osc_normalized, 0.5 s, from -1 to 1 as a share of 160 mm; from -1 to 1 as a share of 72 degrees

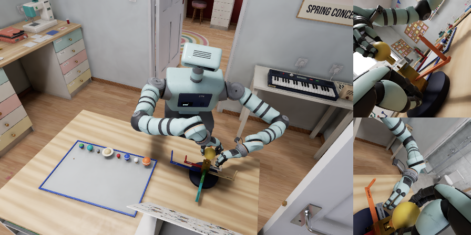R 556 11 176, -1 0 -100, -12 99 0, 42, tips 13 12 104, 20 67 105, 5 67 105. L 527 80 45, 21 -50 -84, -33 77 -55, 0, tips 13 -36 104, 20 -42 105, 5 -42 105. Base. Camera 1120 -212 888, -74 9 -67, 6 100 7

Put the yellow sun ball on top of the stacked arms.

[0.010, 0.005, -0.028, 0.000, 0.000, 0.000, 0.31, 0.000, 0.000, 0.000, 0.000, 0.000, 0.000, 0.000, 0.000, 0.000, 0.000, 0.000, 0.000, 0.000, 0.000, 0.000, 1.00, 0.000, 0.000, 0.000, 0.000, 0.000, 0.000, 0.000, 0.000, 0.000, 0.000, 0.000, 0.000]
